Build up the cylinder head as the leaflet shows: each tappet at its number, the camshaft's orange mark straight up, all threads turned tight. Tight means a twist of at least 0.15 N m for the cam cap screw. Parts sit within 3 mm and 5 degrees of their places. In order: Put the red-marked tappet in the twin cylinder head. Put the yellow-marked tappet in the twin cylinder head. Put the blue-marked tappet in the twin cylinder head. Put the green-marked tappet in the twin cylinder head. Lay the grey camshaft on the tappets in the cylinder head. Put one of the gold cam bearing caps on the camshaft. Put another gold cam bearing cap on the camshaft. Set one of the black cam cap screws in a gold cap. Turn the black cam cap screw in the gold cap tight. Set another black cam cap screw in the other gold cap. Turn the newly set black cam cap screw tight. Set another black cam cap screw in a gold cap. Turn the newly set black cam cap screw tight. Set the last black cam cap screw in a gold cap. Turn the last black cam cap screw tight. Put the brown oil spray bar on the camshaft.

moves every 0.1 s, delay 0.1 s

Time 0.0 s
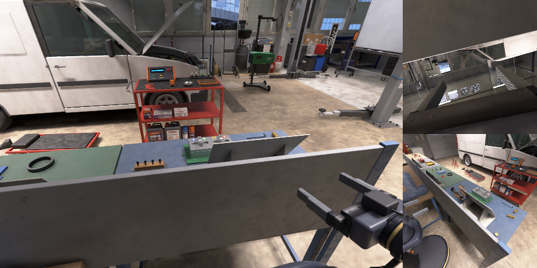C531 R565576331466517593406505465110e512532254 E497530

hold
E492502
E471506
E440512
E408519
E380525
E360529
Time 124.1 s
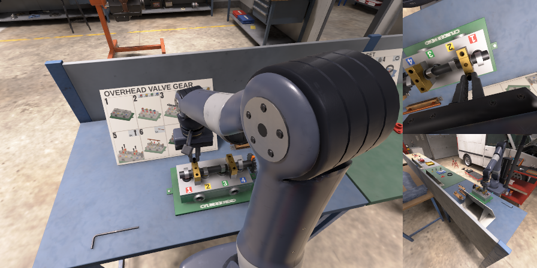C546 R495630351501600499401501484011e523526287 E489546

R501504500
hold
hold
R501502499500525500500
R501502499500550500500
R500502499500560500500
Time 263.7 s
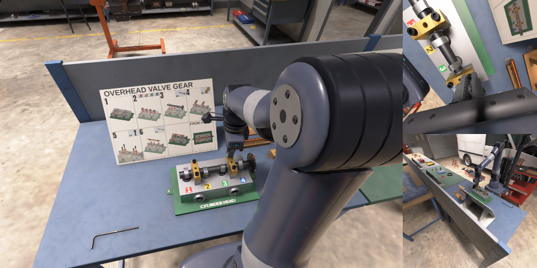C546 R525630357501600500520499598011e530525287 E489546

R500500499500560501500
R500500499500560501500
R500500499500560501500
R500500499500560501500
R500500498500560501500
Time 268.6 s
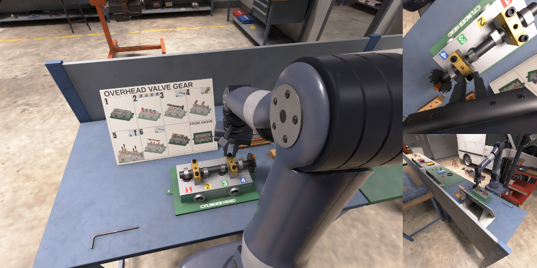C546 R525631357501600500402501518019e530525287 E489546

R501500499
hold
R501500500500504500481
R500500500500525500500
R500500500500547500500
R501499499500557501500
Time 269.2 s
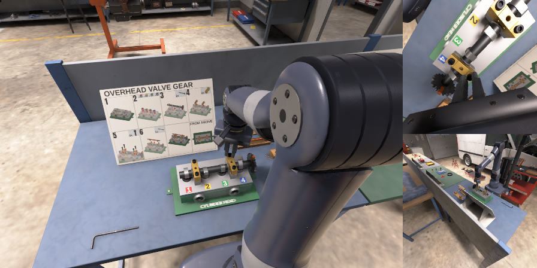C546 R525631357502600500415501552011e530525287 E489546

R501499499500559501500
R501499499500561501500
R501499499500560500500
R501499499500559500500
R501499499500559501500
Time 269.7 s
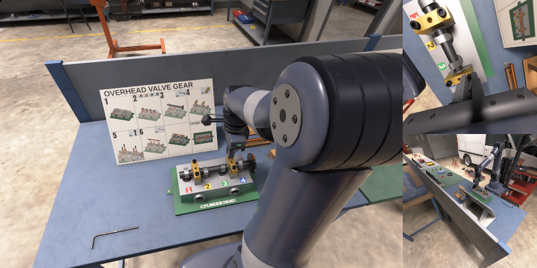C546 R525631357501600500509500600011e530525287 E489546

R501499499500561501500
R501499499500560501500
R501499499500559500500
R501499499500559500500
R501499499500561501500
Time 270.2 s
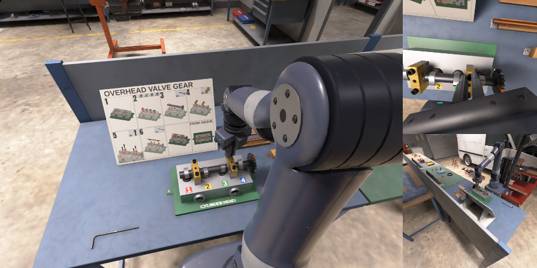C546 R526631357501600500594499535011e530525287 E489546

R501499499500560501500
R500499499500559501500
R500499499500560501500
R500499499500561501500
R500500499500561501500
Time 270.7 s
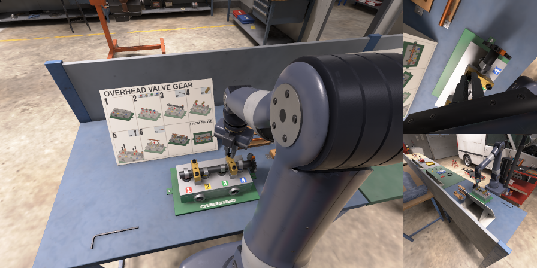C546 R525631357501600500580499439011e530525287 E489546

R500500499500561501500
R500500499500560501500
R500500499501560501500
R500500499501560501500
R500500499500559501500
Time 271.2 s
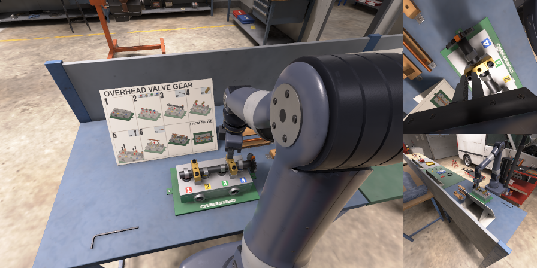C546 R525631357501600501468501405011e530525287 E489546

R500500499500552501510
R500499499500511500508
R500499500500465500500
R501500500500443500500
R501500500500440499500
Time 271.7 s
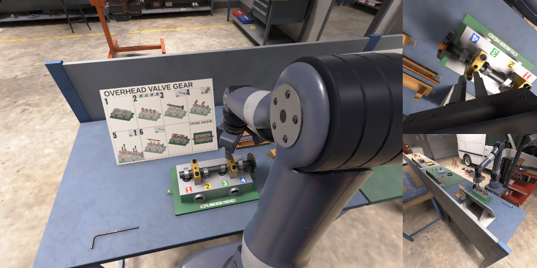C546 R526631356501600501473501404019e530525287 E489546

R500500500500440499500
R500499500500441500500
R501500500500440500500
R501500500500439499500
R500500499500439499500
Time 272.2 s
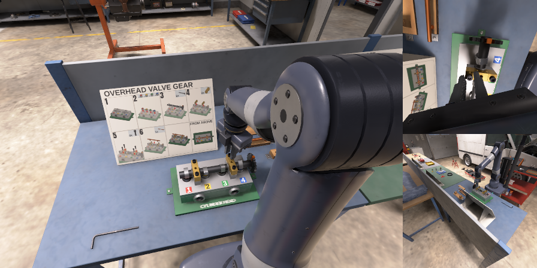C546 R526631357501600501575500434019e530525287 E489546

R500499499500441499500
R501499500500440499500
R501500500499439499500
R500500500499440500500
R500500500500440500500
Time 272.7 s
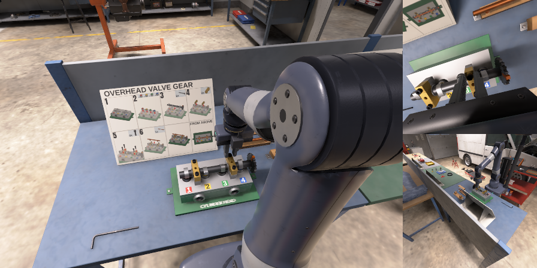C546 R526631357501600500596499529019e530525287 E489546

R501500499500440499500
R501500499500439499500
R500499500500440500500
R500499500500441500500
R500500499500441499500
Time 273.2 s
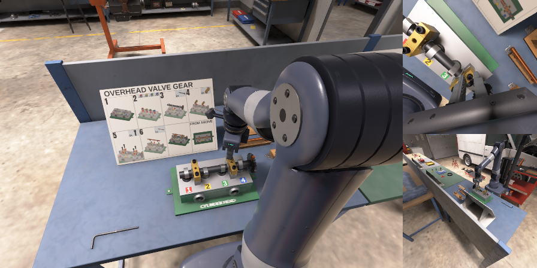C546 R525631357501600500505500600019e530525287 E489546

R501500499500440499500
R501500500500440499500
R501499500500440500500
R500500500500439500500
R500500500500444499500
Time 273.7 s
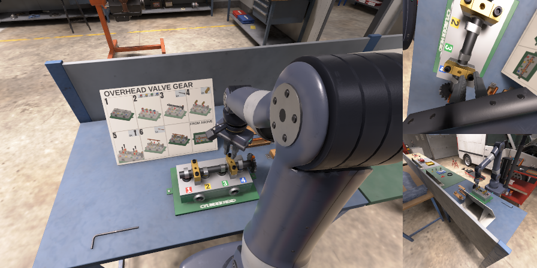C546 R526631357501600500412501547019e530525287 E489546

R500500500500465499500
R501499500500486500500
hold
hold
R500500499500525500481
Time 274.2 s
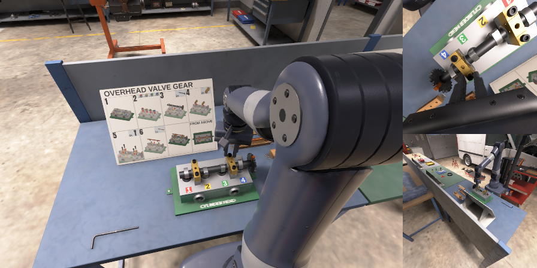C546 R526631357501600500402501517019e530525287 E489546

R500500499500550501500
R500500499500560501500
R501500500500561501500
R501500499500560500500
R501500499500560500500
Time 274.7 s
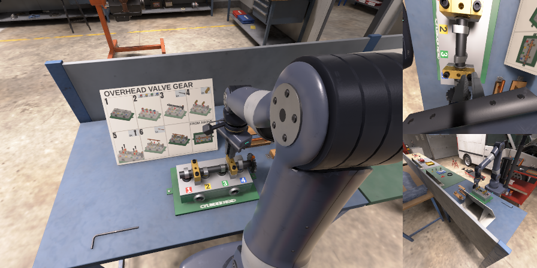C546 R526631357501600500466500594011e530525287 E489546

R501500499500559500500
R501500499500560501500
R501500499500560501500
R501500499500561501500
R501500499500561500500
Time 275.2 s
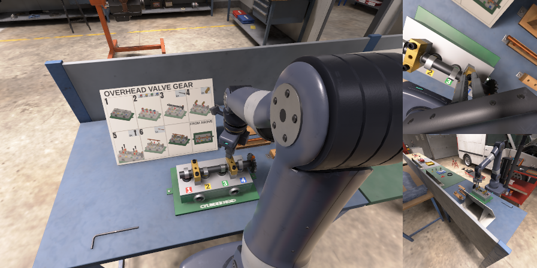C546 R526631357501600501569499572011e530525287 E489546

R501500499500561500500
R501500499500559501500
R500500499500559501500
R500500499500561501500
R500500499500561501500
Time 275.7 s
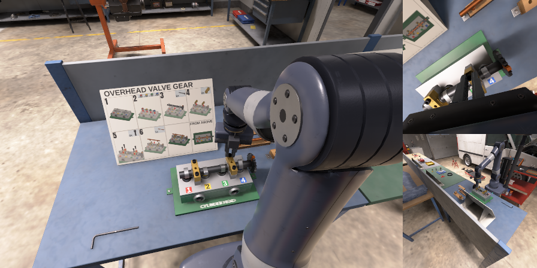C546 R525631357501600501595499469011e530525287 E489546

R500500499500560501500
R500500499500559501500
R500500499500559501500
R500500499500561501500
R500500499501561501500
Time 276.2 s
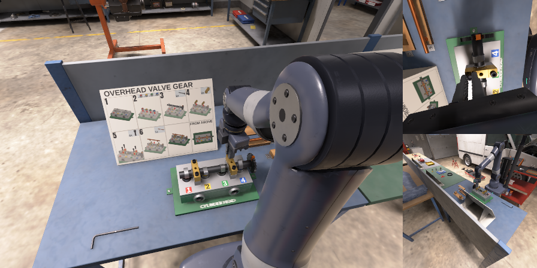C546 R525631357501600500513500401011e530525287 E489546

R500500499501560501500
R500500499500559501500
R500500499500553501510
R500500499500510500508
R500500500500466500500
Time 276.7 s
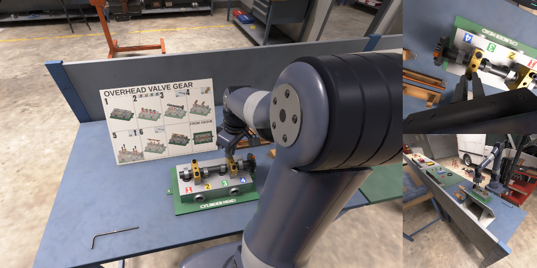C546 R525631356501600501432501426017e530525287 E489546

R501500500500444500500
R501500500500440499500
R500499500500440499500
R500499500500440500500
R501500500500439500500
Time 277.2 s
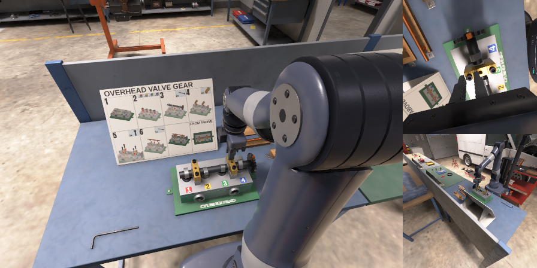C546 R525631357501600501538500408019e530525287 E489546

R501500500500440499500
R500500500500440499500
R500499499500439499500
R501499499499440499500
R501500500499440499500
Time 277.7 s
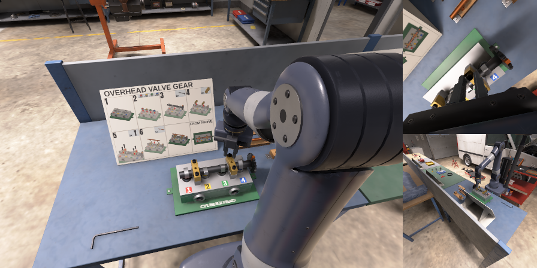C546 R526631356501600501599499484019e530525287 E489546

R500500500500440500500
R500500499500440500500
R500500499500440499500
R500500500500440499500
R501499500500441500500
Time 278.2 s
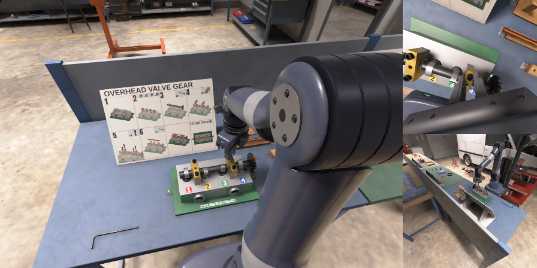C546 R525631356501600500557499582019e530525287 E489546

R501499500500441500500
R501500500500440499500
R500500500500439499500
R500500499500441499500
R500500499500440499500
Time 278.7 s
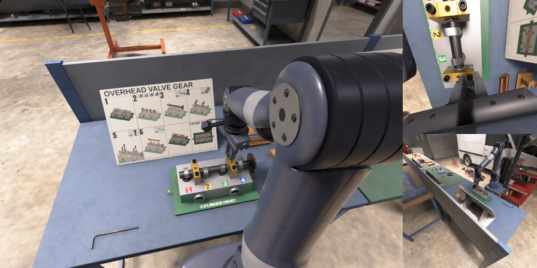C546 R525631356501600500442501582019e530525287 E489546

R501499500500439500500
R501499500500444500500
R501500500500465500500
R500500499500487500500
hold
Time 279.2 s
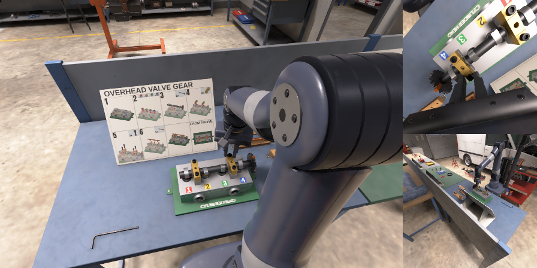C546 R526631356501600500402501518019e530525287 E489546

hold
R500500500500525500481
R500500500500550500500
R501500500500559500500
R501500500500560501500
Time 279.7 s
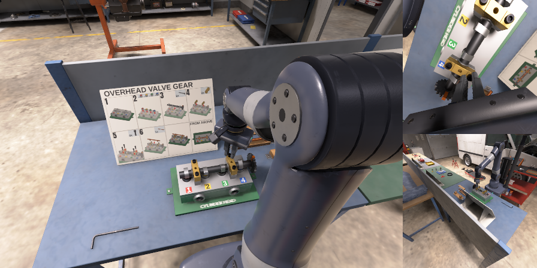C546 R525631356501600500420501560012e530525287 E489546

R501500500500561501500
R501500499500561500500
R501500499500559500500
R501500499500561501500
R501500499500561501500
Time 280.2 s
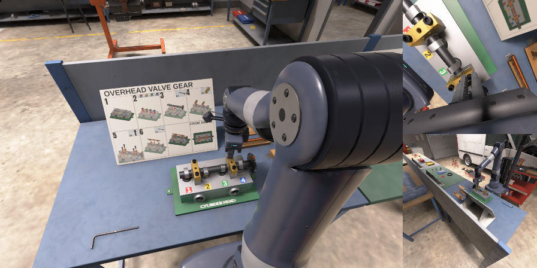C546 R526631357501600500532499595011e530525287 E489546

R501500499500560500500
R501500499500560500500
R500500499500560501500
R500500499500560501500
R500500499500560501500
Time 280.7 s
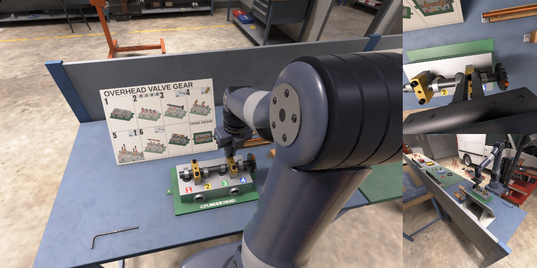C546 R525631357501600501597499524011e530525287 E489546

R501500499500560501500
R501500499500560501500
R500500499500559501500
R500500499500560501500
R500500499500561501500
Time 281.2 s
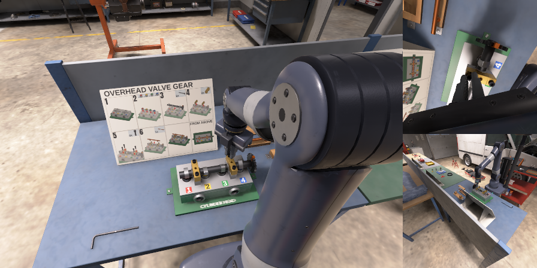C546 R525631357501600500555499417011e530525287 E489546

R500500499501561501500
R501500499501560501500
R501500499500559501500
R501500499500559501500
R500500499500551500510
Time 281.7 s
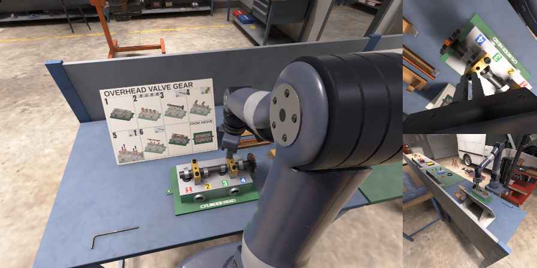C546 R526632357501600501458501409011e530525287 E489546

R500500499500510500508
R501499500500466500500
R501499500500445500500
R500500500500441499500
R500500500500439499500
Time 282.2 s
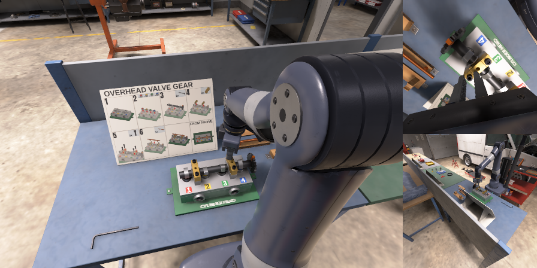C546 R525632356501600501495501400019e530525287 E489546

R500500500500440500500
R501499500500439500500
R501499500500440499500
R500500500500439499500
R500500500499440499500
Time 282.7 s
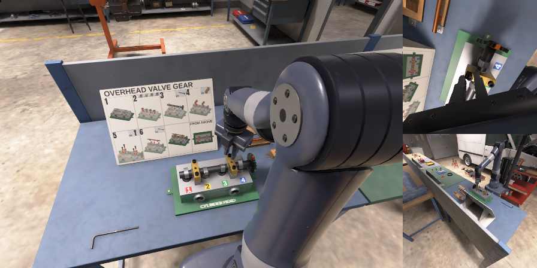C546 R526631357501600501582500443019e530525287 E489546

R501500499499440499500
R501500499500439500500
R500500499500440500500
R500499500500440499500
R500499500500441499500
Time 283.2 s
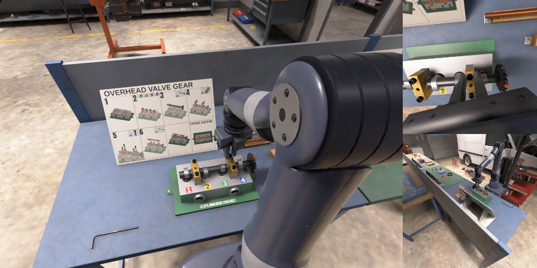C546 R525632356501600500581499559019e530525287 E489546

R501500500500440500500
R501500500500441500500
R501500500500440499500
R500499499500440499500
R500500499500439499500
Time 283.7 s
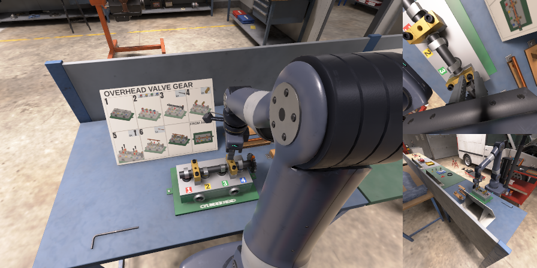C546 R526631356501600500482500598019e530525287 E489546

R500500500500440499500
R501500500500440500500
R501499500500440500500
R501499499500445499500
R500500500500465499500
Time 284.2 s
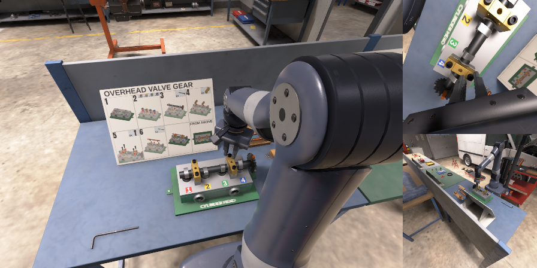C546 R526631356501600500404501529019e530525287 E489546

R500500500500487500500
hold
hold
R501500499500506500481
R501500499500515500500
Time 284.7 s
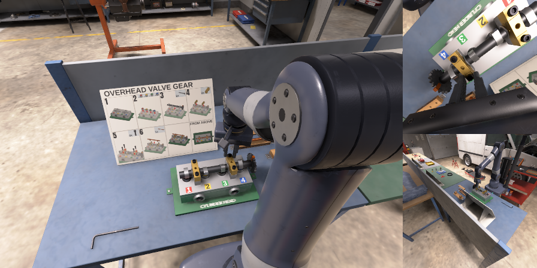C546 R526632356501600500402501521016e530525287 E489546

R500500500500532501500
R501499500500549501500
R501499500500557500500
R501499500500558500500
R501499500500558501500
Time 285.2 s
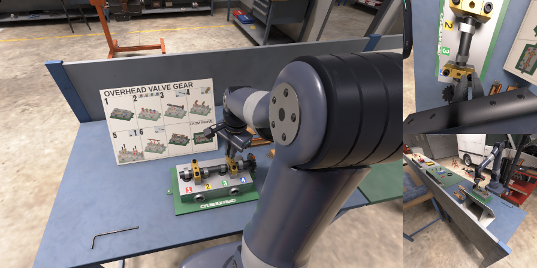C546 R525632357501600500442501582011e530525287 E489546

R501499499500559501500
R501499499500559500500
R501499499500560500500
R501499499500558500500
R501499499500557501500
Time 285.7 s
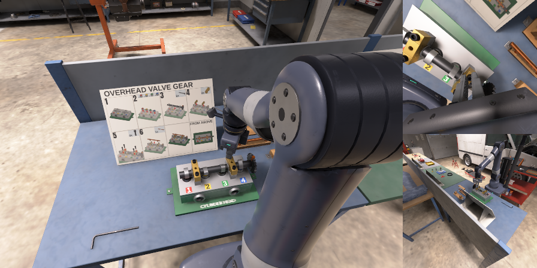C546 R525632357501600500556499583011e530525287 E489546

R501499499500558501500
R501499499500558501500
R501499499500559500500
R501499499500560501500
R501499499500558501500
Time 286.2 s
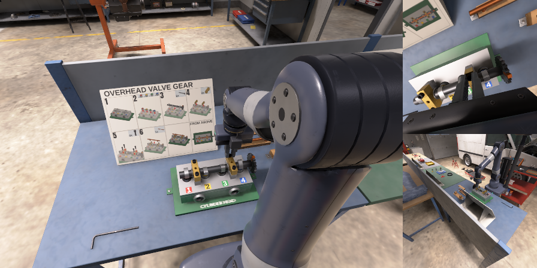C546 R526632357501600500600499499011e530525287 E489546

R500499499500559501500
R500499499500558501500
R500499499500559501500
R500499499500559501500
R500499499500559501500
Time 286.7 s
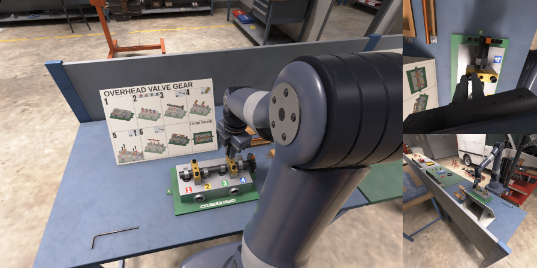C546 R526632357501600500536500407011e530526287 E489546

R500499499500559501500
R500499499500556501500
R500499499500546501500
R500499499501537500500
R500499500500532500500
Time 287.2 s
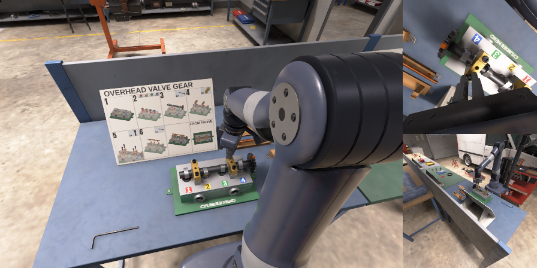C546 R526632356501600501446501416011e530525287 E489546

R500499500500530500500
R500499500500530501500
R500499500501529501500
R500499500501523500500
R500500500500493500500
